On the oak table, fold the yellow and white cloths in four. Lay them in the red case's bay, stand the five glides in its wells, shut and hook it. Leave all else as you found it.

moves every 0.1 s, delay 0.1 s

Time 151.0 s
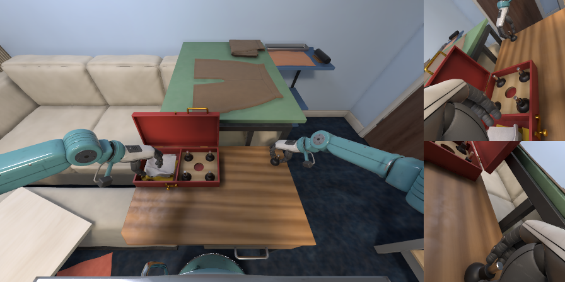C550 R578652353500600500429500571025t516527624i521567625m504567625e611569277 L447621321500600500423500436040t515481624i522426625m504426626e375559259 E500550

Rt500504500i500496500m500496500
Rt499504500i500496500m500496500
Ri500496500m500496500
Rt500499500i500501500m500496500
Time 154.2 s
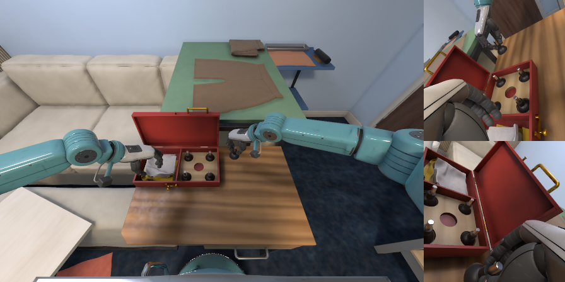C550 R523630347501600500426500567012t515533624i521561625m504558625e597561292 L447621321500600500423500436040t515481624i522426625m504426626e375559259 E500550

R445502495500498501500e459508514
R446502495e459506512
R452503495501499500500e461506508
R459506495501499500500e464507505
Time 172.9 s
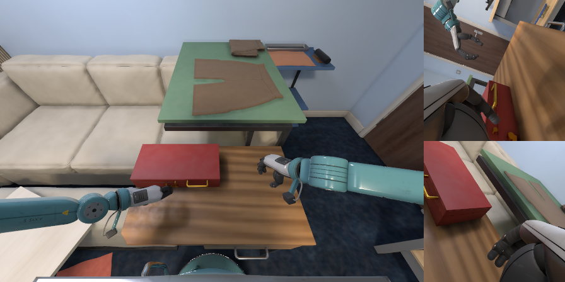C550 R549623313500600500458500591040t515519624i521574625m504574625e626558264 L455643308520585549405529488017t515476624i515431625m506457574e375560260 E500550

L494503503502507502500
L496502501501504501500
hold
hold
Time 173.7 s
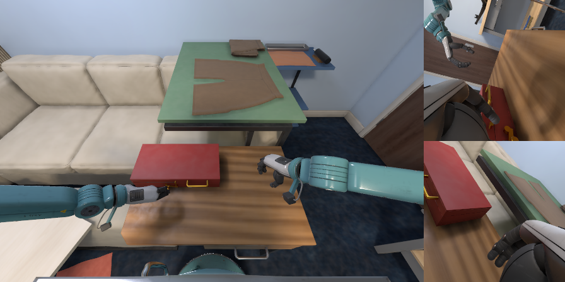C550 R549623313500600500458500591040t515519624i521574625m504574625e626558264 L453646310523584550403526500016t515475624i516431625m506457574e377557266 E500550

L506521512t500496500i500503500
L503513507t500496500i500503500
L501505503i500503500
Lt500496500i500504500
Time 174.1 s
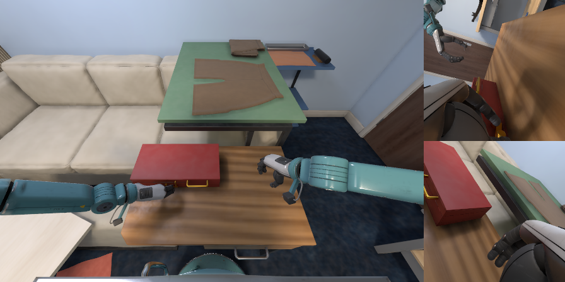C550 R549623313500600500458500591040t515519624i521574625m504574625e626558264 L456654315522583550403525500009t515469624i516435625m506457574e383562271 E500550

Lt500496500
Lt500501500i500504500
Li500504500
Li500504500
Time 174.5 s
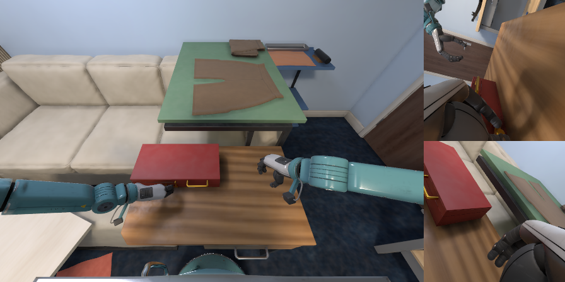C550 R549623313500600500458500591040t515519624i521574625m504574625e626558264 L456654315522583550403525500004t515467625i516439625m506456574e383562271 E500550

Li500504500
L500498501500500503500i501504500
L502496500500500506500i501504500
L505495500500500507500t500497499i500502499e493514478
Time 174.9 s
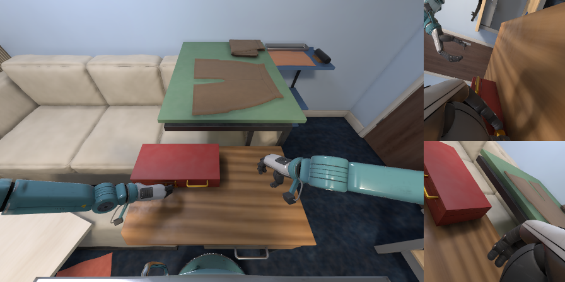C550 R549623313500600500458500591040t515519624i521574625m504574625e626558264 L456654315521584550403524500004t515469624i516443626m506456574e383562271 E500550

L504495499500500508500t500494499i500503499m500500498e491523467
L504494499500501508500t500492498i500503498m500500497e495528463
L502494500500500508500t501491498i501503499m500500497e500528466
L500501500500500499500t500493498m500500497e500495506
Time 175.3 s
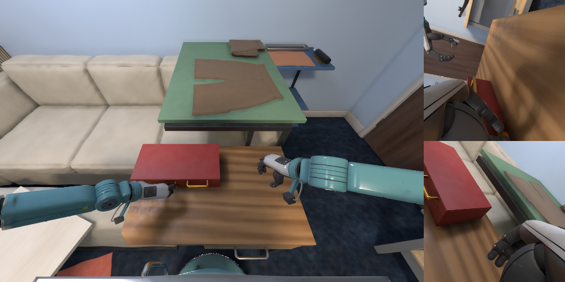C550 R549623313500600500458500591040t515519624i521574625m504574625e626558264 L457652315510586550401511501001t515468624i517447624m506456572e380574256 E500550

Lt500495499i500502500m500500497e500484519
Li500501500m500500497
Lm500500497
Lm500500497
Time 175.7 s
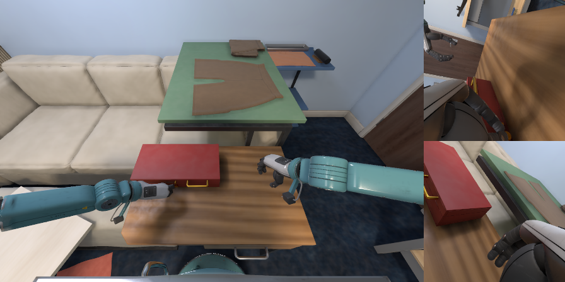C550 R549624313500600500458500591040t515519624i521574625m504574625e626558264 L456652315511586550401513500000t515462623i517449624m506456569e380569260 E500550

L502501501
L505499500500500504500
L507496500500501509500
L508494500500501514500
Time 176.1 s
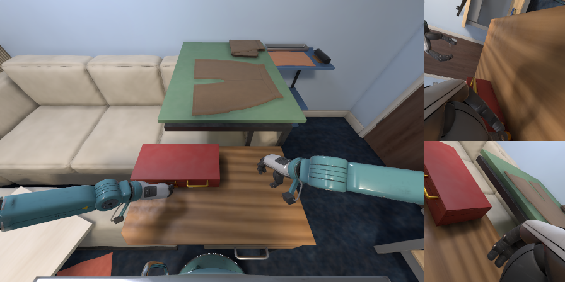C550 R549624313500600500458500591040t515519624i521574625m504574625e626558264 L457652315509586550401511500000t515463623i517449624m507456566e380571259 E500550

L500500500500500500500m500500501
Lt500497499i500502499
Lt501496499i501504499m500499500
L500502500500500499500t501496499i501505498m500499498
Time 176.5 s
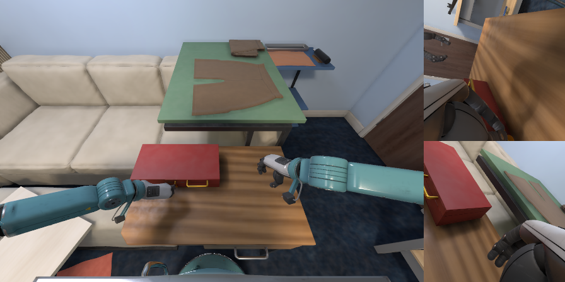C550 R549624314500600500458500591040t515519624i521574625m504574625e626558264 L457651314506586550400506501000t515461623i517448624m507456567e380574257 E500550

Lt501495499i501506498
Lm500500497
Lm500500498
L500501501i501506498
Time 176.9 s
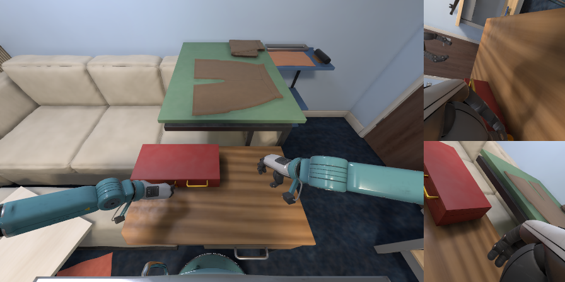C550 R549624314500600500458500591040t515519624i521574625m504574625e626558264 L457651314506586550400507501000t515460623i517450624m507455565e380574257 E500550

L502500501500500503500t501494498m500500499
L504499501500500507500e504507500
L507497501500500511500
L509494502500500515500t500504502i499496502m500500502
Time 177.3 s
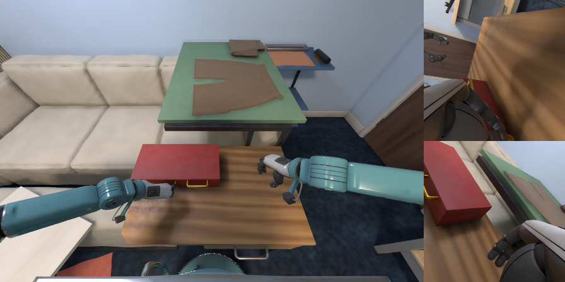C550 R549624313500600500458500591040t515519624i521574625m504574625e626558264 L458651314502587550400502501000t515460623i517450624m507455563e381575256 E500550

L509493501500500517500t500499501i499500501m500501511
L509493501500499516500
L508494501500499515500t500496500i500502500
L508495501500500513500t500496500
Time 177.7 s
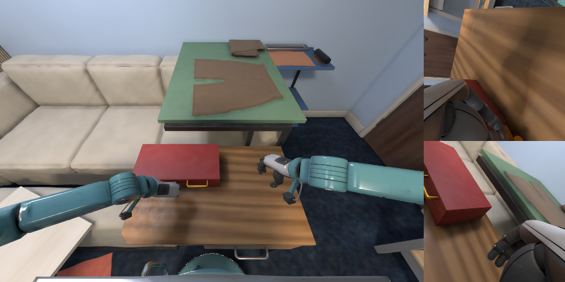C550 R549623313500600500458500591040t515519624i521574625m504574625e626558264 L461648315483585550402480500000t515461624i517448626m507457571e386580259 E500550

L507497500500500511500t501497499i501504499
L505498500500500508500t501493498i502509497m500500498e511504511
L503499500500500505500t501489496i502513495m500500497e507501508
Lm500500497
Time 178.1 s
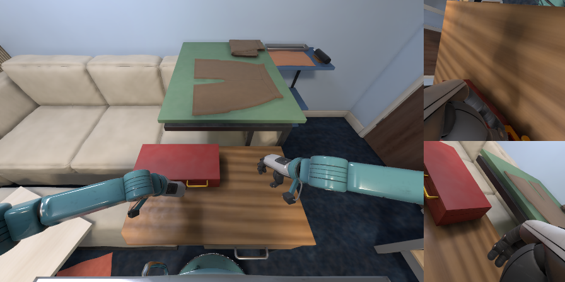C550 R549623313500600500458500591040t515519624i521574625m504574625e626558264 L463647315470581550406465500000t515460624i517449626m507456574e392583264 E500550

Lm500500497
Li502510496m500500497
Lm500500497
Lm500500497
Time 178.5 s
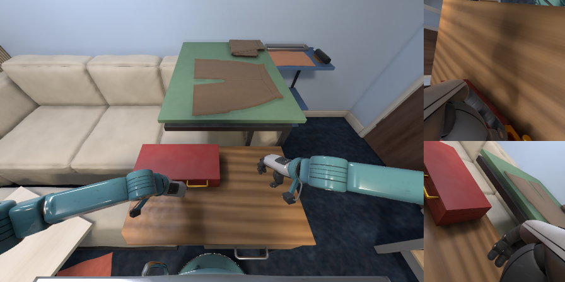C550 R549624313500600500458500591040t515519624i521574625m504574625e626558264 L463647315468581550407463500000t515460624i517450625m507456569e393584265 E500550

Lm500500497
L498499499500500497500t502493497i501506497m500500499
L495497497500500492500t501503499i499495500m500500503
L492496496500500488500t501513500i498484500m500500506
L489496495500500484500t500515501i498483501m500500506
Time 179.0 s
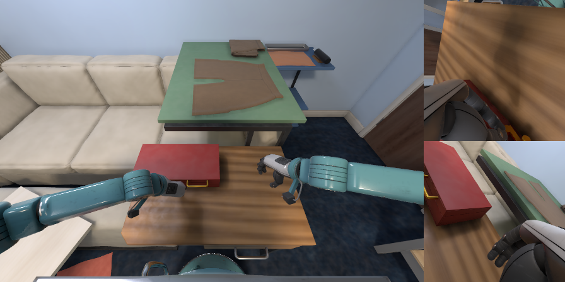C550 R549624313500600500458500591040t515519624i521574625m504574625e626558264 L462646315472582550405468500000t515460624i517449625m507456567e390582263 E500550

L488497495500500482500m500500505
L488499496500500482500i499494500
L489503497500500482500
L490507498500500482500e488482497
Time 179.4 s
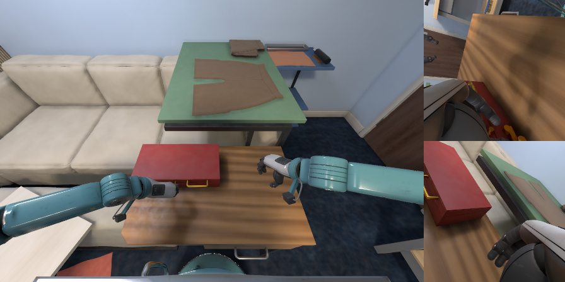C550 R549624313500600500458500591040t515519624i521574625m504574625e626558264 L459645313493586550400491500014t515474625i515432626m507456574e381576255 E500550

L492507499500500485500
L494506501500500489500
L499505500500500491500
L497505501500500492500
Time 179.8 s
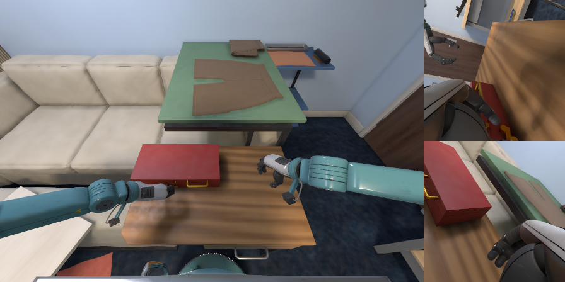C550 R549624313500600500458500591040t515519624i521574625m504574625e626558264 L456648312511586550401513500015t515475625i515432625m507456574e378569256 E500550

L495509503500500492500
L494513506500500493500
L499514505500500495500
L502512504
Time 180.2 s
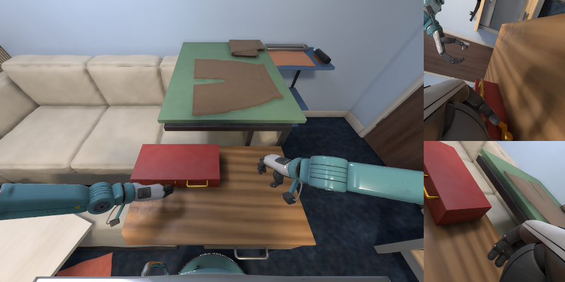C550 R549624313500600500458500591040t515519624i521574625m504574625e626558264 L455651314521584550403524500015t515475625i515432625m507456574e380561268 E500550

L502508502
L501503501
hold
hold
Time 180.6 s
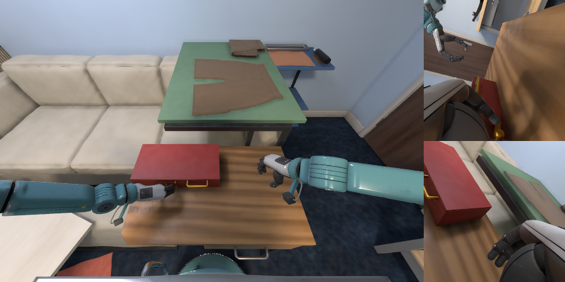C550 R549624313500600500458500591040t515519624i521574625m504574625e626558264 L455654315522583550403526500015t515475625i515432625m507456574e383563271 E500550

hold
hold
hold
L499500501
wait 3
L501500500500501500500t500493500i500505500
hold
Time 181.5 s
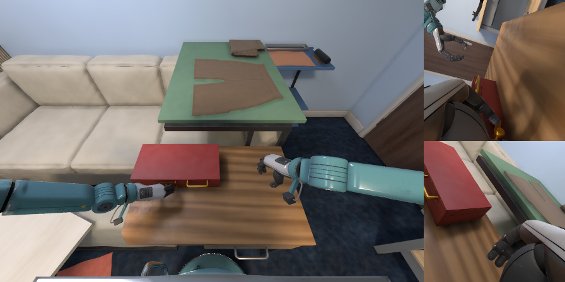C550 R549624313500600500458500591040t515519624i521574625m504574625e626558264 L455654315522584550403526500015t515475625i515432625m507456574e383563271 E500550

L501500500i500505500
Lt500494500i501505500
Lt500495500i501505500
Lt500495500i501505500
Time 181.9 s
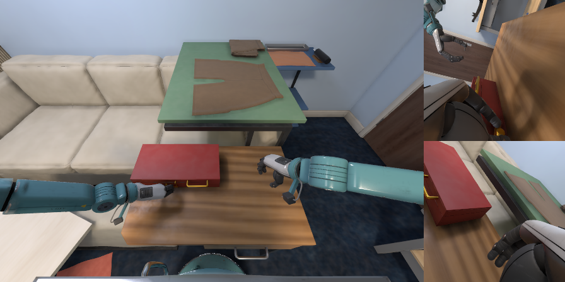C550 R549624313500600500458500591040t515519624i521574625m504574625e626558264 L455654315523584550403526500006t515468625i515438625m507456574e383563271 E500550

Lt500500499i500505500
Li500505500
Lt500494498i500503499
Lt501489497i501506497m500500498
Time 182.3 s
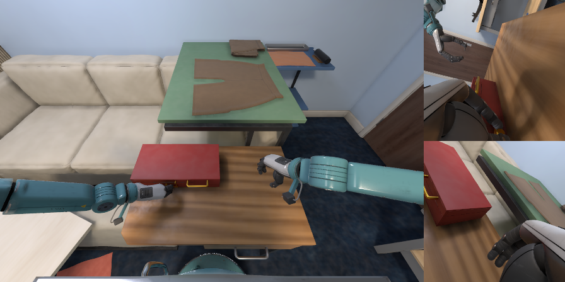C550 R549624313500600500458500591040t515519624i521574625m504574625e626558264 L456654315523584550403526501003t515467625i516442626m507456574e383563271 E500550

Lt501485496i502509496m500500497
hold
Lm500500497
Lm500500497
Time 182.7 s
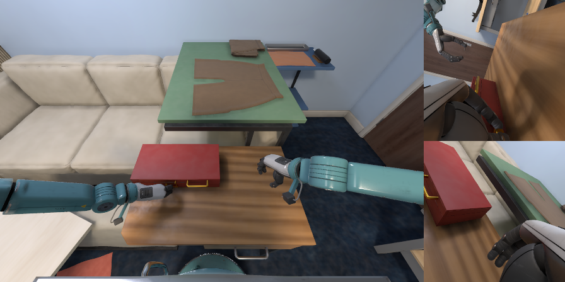C550 R549624313500600500458500591040t515519624i521574625m504574625e626558264 L455654315522584550403526500000t515465624i516443625m507456571e383563271 E500550

L501499500500500501500m500500497
L502497500500500504500e496503492
L505494500500500508500t501488497m500500497e492510481
L506492500500500510500
L506491500500501510500
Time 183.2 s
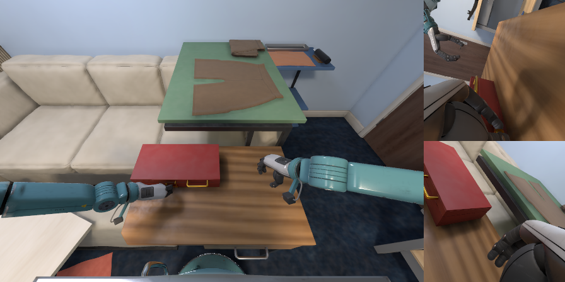C550 R549624313500600500458500591040t515519624i521574625m504574625e626558264 L456654315517585550402520500001t515465625i517443625m507456568e382565268 E500550

L504492500500501509500i501506498m500500497
L503493500500500509500i500505498
L504494501500500509500m500500497
L507494501500500512500m500499498
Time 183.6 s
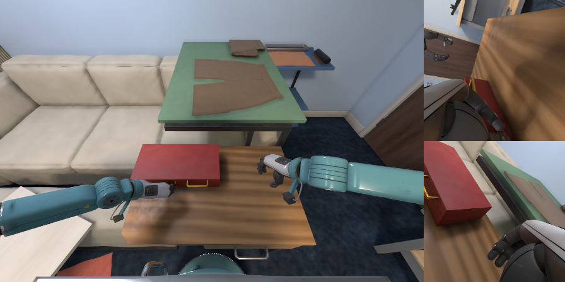C550 R549623313500600500458500591040t515519624i521574625m504574625e626558264 L457651315506587549400506501001t515466625i517445625m507456565e380574256 E500550

L511492501501500516500
L514492501501500519500
L516493501501500520500
L515496501500500518500
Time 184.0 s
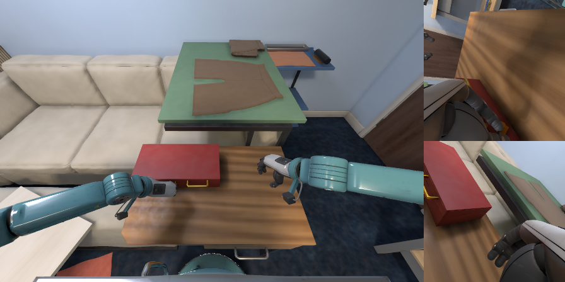C550 R549623314500600500458500591040t515519624i521574625m504574625e626558264 L459648315487586550401485501001t515466625i516445624m507455563e385580257 E500550

L514498502500500515500
L509500502500500510500
L505502501t503486496
Li501504499
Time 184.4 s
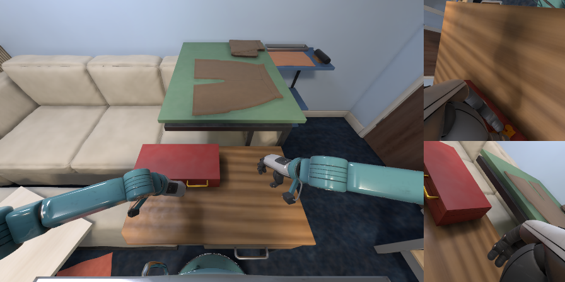C550 R549624314500600500458500591040t515519624i521574625m504574625e626558264 L463645315468580550407463500001t515466625i516446624m507455563e393586263 E500550

hold
hold
L500501501t502491498i500503499
L500500500t501498500i500501500
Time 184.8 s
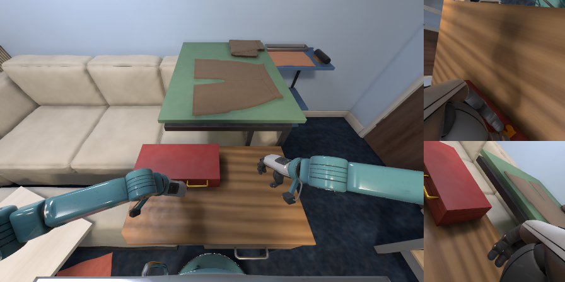C550 R549624314500600500458500591040t515519624i521574625m504574625e626558264 L463645315468580550407463500001t515466625i517445625m507455563e393586263 E500550

Lt500501500i500499500
L501500499t500502500i500499500
L502493495t500502500i500498500
L503484490499499499500t500502500i499497500
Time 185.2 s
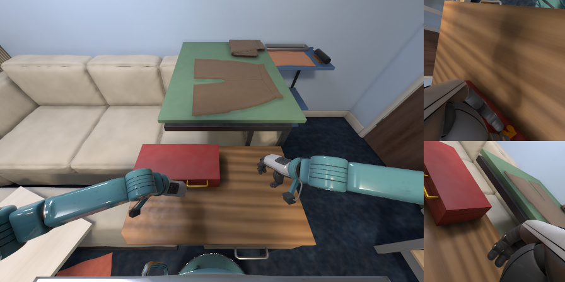C550 R549624313500600500458500591040t515519624i521574625m504574625e626558264 L464645315468580550407463501003t515468625i517444625m507455563e393586263 E500550

L497474485496497497500t500507499i499492500m500500502
L488469483493494494500t500511499i499486500m500503504e480481495
L477472487490491491500t500512499i499485500m500500505
L470479491489490490500t500508500i499489501m500502505
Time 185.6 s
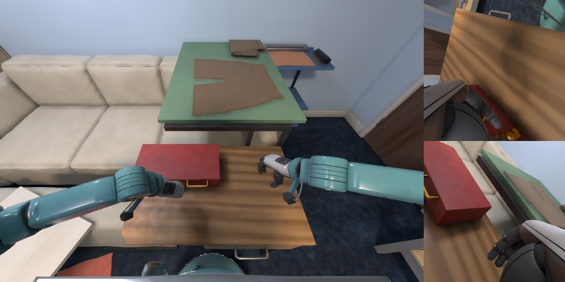C550 R549623313500600500458500591040t515519624i521574625m504574625e626558264 L462636309470584545405467498012t515473625i516437625m507456565e389582261 E500550

L467483492488491489500m499500506
L468484493489491489500m499500506
L471485494490492490500
L475488495491494491500m500500502
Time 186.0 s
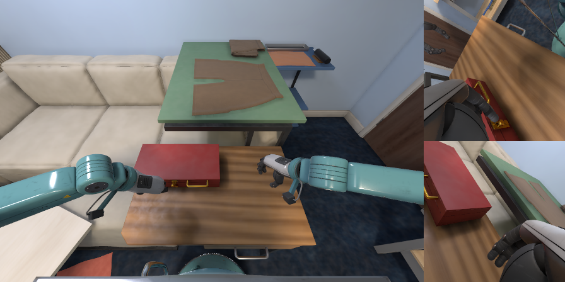C550 R549624313500600500458500591040t515519624i521574625m504574625e626558264 L450628304479594527402481489025t514481625i515426626m506457572e376569254 E500550

L480491497493495493500m500500501
L485493498495496495500m500500501
L492496499498498497500
hold
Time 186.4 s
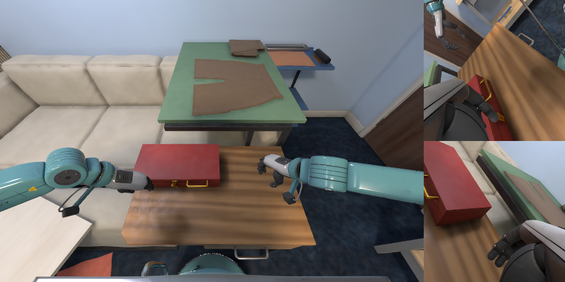C550 R549624313500600500458500591040t515519624i521574625m504574625e626558264 L442624302488598516402490483025t515481625i515426626m506457574e371559248 E500550

hold
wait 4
L499500500
hold
hold
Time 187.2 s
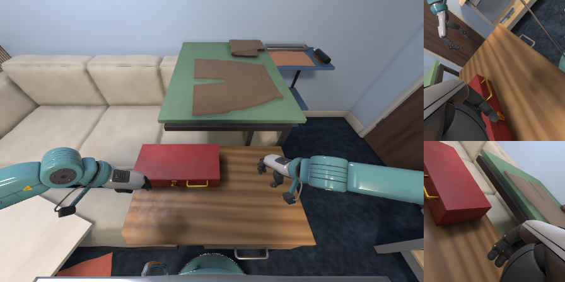C550 R549624313500600500458500591040t515519624i521574625m504574625e626558264 L441623302489598516402491483025t515481625i515426626m506457574e370558247 E500550

hold
hold
hold
hold
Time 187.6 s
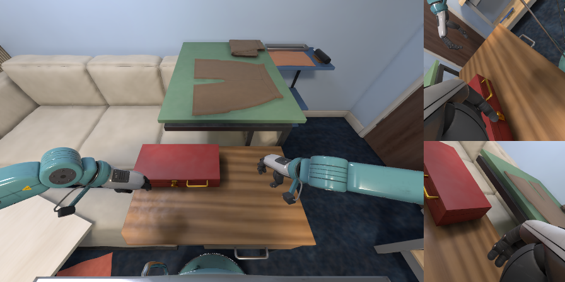C550 R549624313500600500458500591040t515519624i521574625m504574625e626558264 L441623302489598516402491483025t515481625i515426626m506457574e370558247 E500550

hold
hold
hold
hold
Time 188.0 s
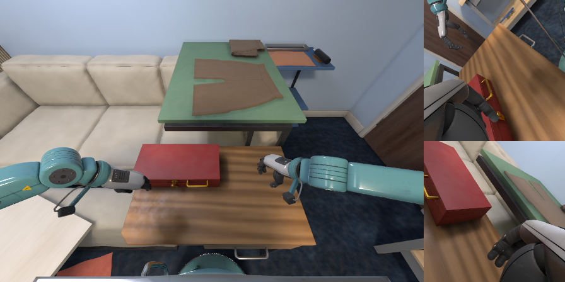C550 R549624313500600500458500591040t515519624i521574625m504574625e626558264 L441623302489598516402491483025t515481625i515426626m506457574e370558247 E500550

done
